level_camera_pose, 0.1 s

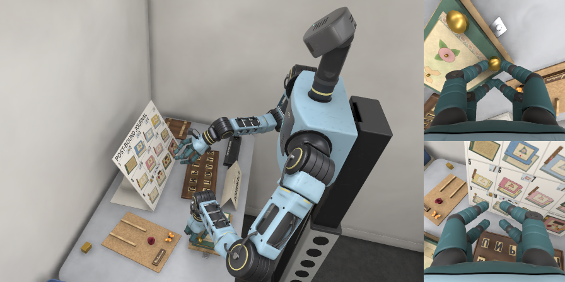R -50 886 938, -75 65 -13, -17 0 99, 16, tips 19 -16 131, 19 16 131, -19 16 131, -19 -16 131. L 38 1035 671, -5 100 6, -76 0 -65, 15, tips 19 16 129, 19 -16 131, -19 -4 130, -19 5 130. Base. Camera 1083, 6 64 76, 100 -9 0
R488721485425565487483500599016t500500500i500500500m500500500r500500500 L510759418495600506424500435015t500500500i500500500m500500500r500500500 B500500500

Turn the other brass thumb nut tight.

Rm500500501 L510759418495600506423500436000t500470483i501545465m500539463r500461464
